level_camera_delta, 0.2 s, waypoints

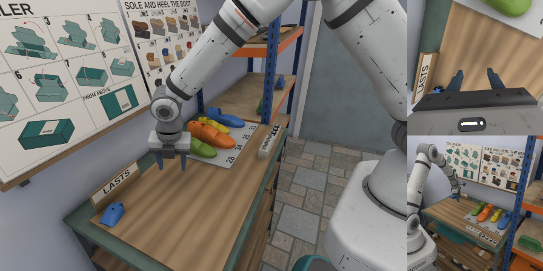R -123 404 511, -11 98 18, 99 11 0, 57. Base. Camera 501, -3 51 86, 100 7 0

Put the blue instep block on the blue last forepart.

R449502465502515503500 B501500500
